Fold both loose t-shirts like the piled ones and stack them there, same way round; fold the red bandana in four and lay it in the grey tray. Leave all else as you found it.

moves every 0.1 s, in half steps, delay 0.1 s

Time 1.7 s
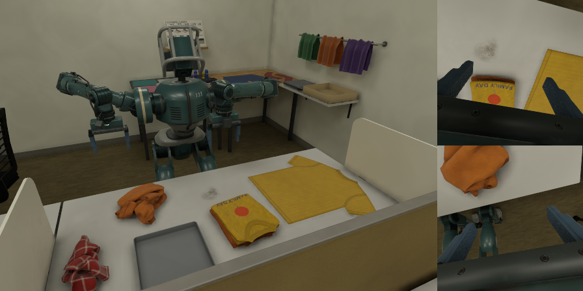C527 R397625477501600499406500465110e342572529 L507625492500600499594501535110e559583546

hold
B500501500
B501505500
B503510500
B504515500
B505519500
B505523499
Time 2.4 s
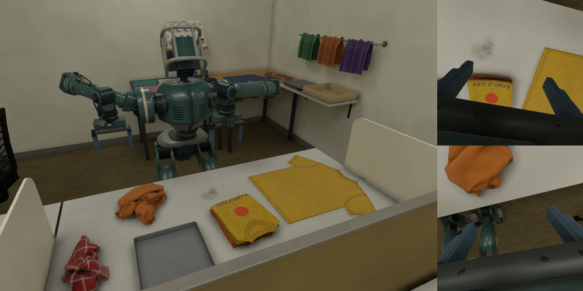C527 R401625478501600499406500465110e346572530 L511625492500600499594501535110e563583546

B507527499
B508531500
B508533500
B508535499
B509537499
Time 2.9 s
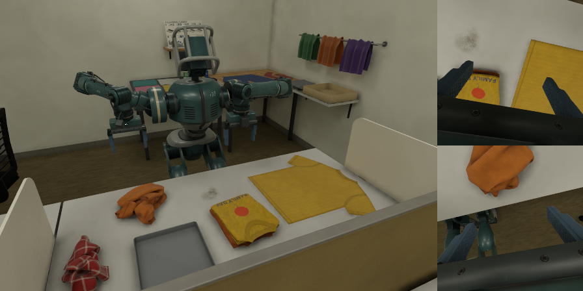C527 R416625480501600499406500465110e361572532 L526625494500600499594501535110e578583548

B510538500
B510538500
B509537499
B509536499
B509535500
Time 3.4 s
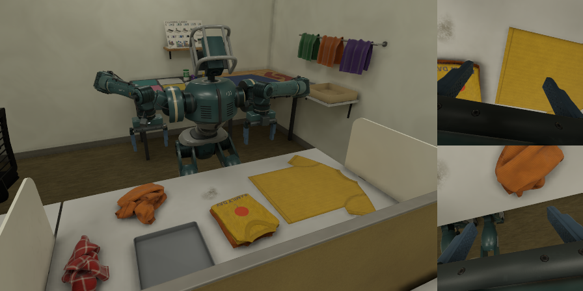C527 R436625482501600499406500466110e381572534 L546625496499600499594501535110e598583549

B508533500
B507530500
B506526499
B506522499
B505519500
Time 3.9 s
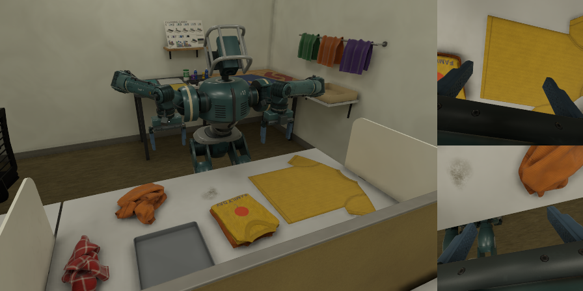C527 R452625484501600499406500466110e398572536 L562625498499600499594501535110e615583551

B504515500
B502509500
B501504500
hold
hold
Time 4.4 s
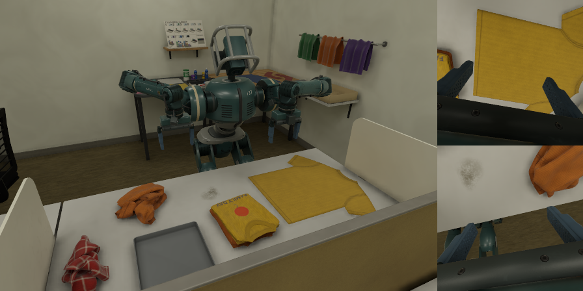C527 R460625485501600499406500466110e405572537 L570625499499600499594501535110e622583552

L505500506500492500500
L511500515500484500494
L517502523500478500500
L521504528500472500493
L522506530500468500500
